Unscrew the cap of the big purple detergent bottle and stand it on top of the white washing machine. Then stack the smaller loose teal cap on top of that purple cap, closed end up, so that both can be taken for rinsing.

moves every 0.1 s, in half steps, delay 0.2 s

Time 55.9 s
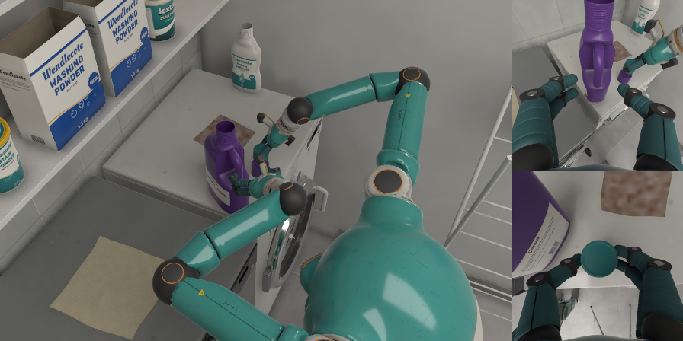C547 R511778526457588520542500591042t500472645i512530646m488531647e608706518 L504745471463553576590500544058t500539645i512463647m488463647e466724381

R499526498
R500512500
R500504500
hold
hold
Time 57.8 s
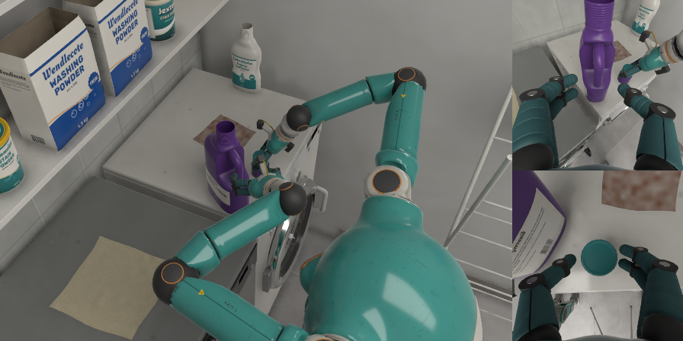C547 R511783526457588520542500591067t500457646i512541647m488541647e607706518 L503745471463553576590500544058t500539645i512463647m488463647e466724381

R525422487e545500483
R528414488
R527412486
R528414488
R524422490
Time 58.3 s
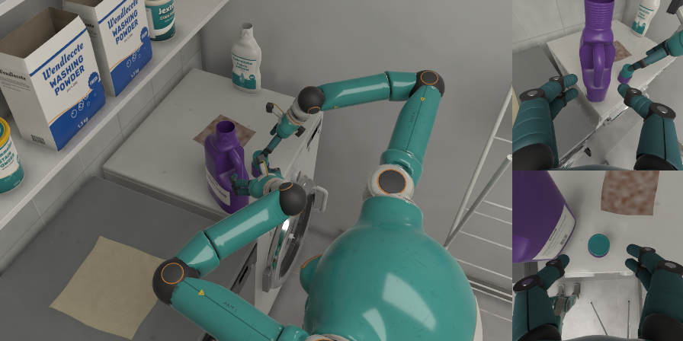C547 R519760522457588520542500591083t500449645i512550647m488550647e619705513 L504745471463553576590500544058t500539645i512463647m488463647e466724381

R520434491
R515456494
R506480498
hold
hold
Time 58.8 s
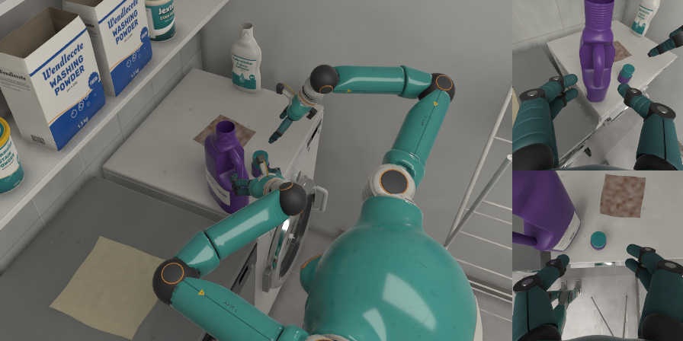C547 R524745520457588520542500591084t500449645i512550647m488550647e623705511 L504745471463553576590500544058t500539645i512463647m488463647e466724381

hold
hold
hold
hold
hold
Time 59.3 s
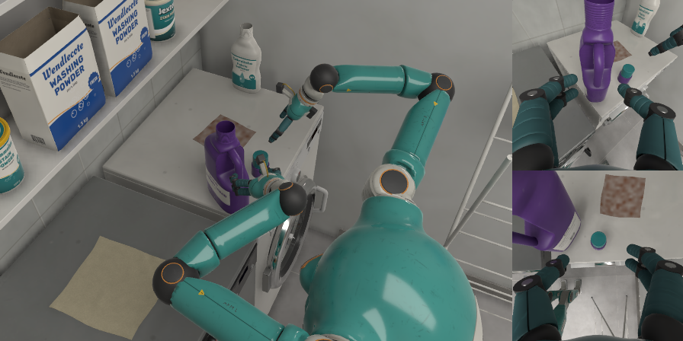C547 R523745520457588520542500591084t500449645i512550647m488550647e623705511 L504745471463553576590500544058t500539645i512463647m488463647e466724381

hold
hold
hold
hold
hold
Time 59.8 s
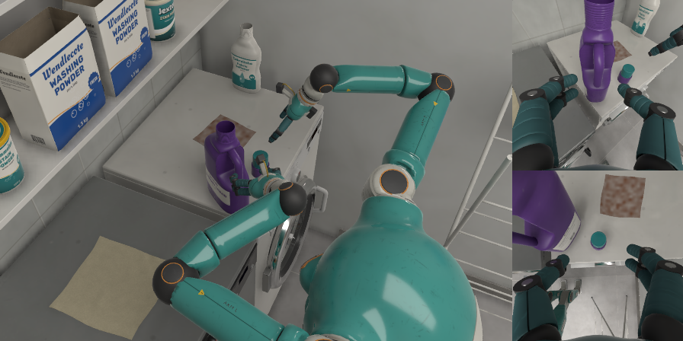C547 R523745520457588520542500591084t500449645i512550647m488550647e623705511 L504745471463553576590500544058t500539645i512463647m488463647e466724381

done
